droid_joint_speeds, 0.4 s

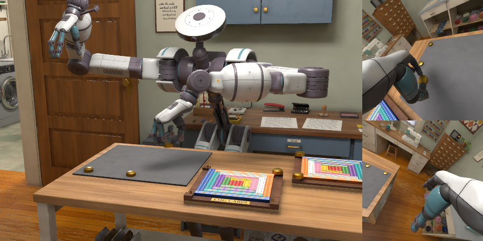R joints 130 70 -51 110 -96 103 -144, 632 -406 1258, 0 1 -100, 100 0 0, 119, tips 21 -14 152, 30 130 154, 6 130 155. L joints 126 54 -89 110 77 -58 26, 763 155 950, 1 0 -100, -84 55 -1, 14, tips 24 -33 134, 26 -80 136, 9 -55 80. Torso joints 333. Base. Camera 2043 883 1383, -86 -45 -23, -46 89 -1

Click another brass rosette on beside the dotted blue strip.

[0.00, 0.00, 0.00, 0.00, 0.00, 0.00, 0.00, 0.00, 0.000, 0.000, 0.000, 0.000, 0.000, 0.000, 0.000, 0.000, 0.000, -0.03, 0.35, 0.02, -0.07, 0.26, 0.07, -0.49, 1.00, 0.001, 0.003, 0.000, 0.000, -0.003, 0.003, 0.000, 0.000, -0.003, 0.000, 0.000, 0.000, 0.000]
